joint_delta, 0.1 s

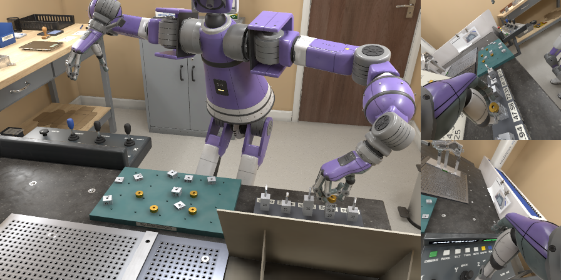R joints 125 96 -70 143 80 -92 61, 351 -332 272, 0 0 -100, 95 -30 0, 96, tips 15 -12 123, 21 106 124, 4 106 125, -13 107 122. L joints 103 90 -92 74 132 -72 -88, 391 511 90, 0 0 -100, -48 88 0, 27, tips 15 -26 124, 24 -68 125, 6 -68 125, -10 -40 66. Torso joints 441. Camera 1225 640 695, -76 -44 -48, -50 87 -1

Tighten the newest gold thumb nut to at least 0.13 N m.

R500500500499499500500500 L471586512640442696761500t500501500i500500500m500499500r500499499
